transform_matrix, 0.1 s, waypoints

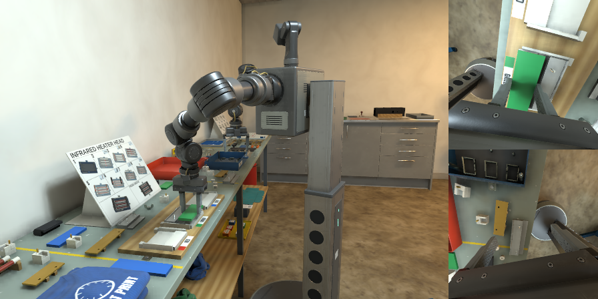R 396 -90 148, 0 0 -100, -75 -66 0, 110. L 190 538 54, 0 0 -100, 94 35 0, 46. Base. Camera -497 1322 461, 56 -81 -18, -83 -56 -2
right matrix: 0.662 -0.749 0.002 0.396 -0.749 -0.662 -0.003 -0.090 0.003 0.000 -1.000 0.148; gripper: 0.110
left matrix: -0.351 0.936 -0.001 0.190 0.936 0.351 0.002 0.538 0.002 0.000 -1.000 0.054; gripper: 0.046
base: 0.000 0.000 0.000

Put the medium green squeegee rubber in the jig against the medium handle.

right matrix: 0.662 -0.749 0.001 0.397 -0.749 -0.662 -0.003 -0.090 0.003 0.001 -1.000 0.147
left matrix: -0.350 0.937 -0.002 0.190 0.937 0.350 0.002 0.538 0.003 -0.002 -1.000 0.040; gripper: 0.061
